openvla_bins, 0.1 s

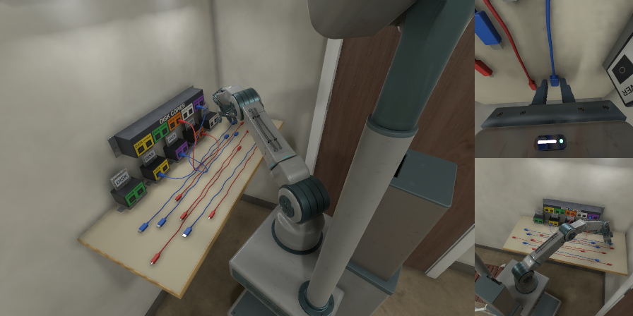R -23 -215 1326, 25 39 89, -91 -22 36, 25. Base. Camera 676, -4 -78 -62

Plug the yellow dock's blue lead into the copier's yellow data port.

128 129 129 128 128 128 57 128 128 128
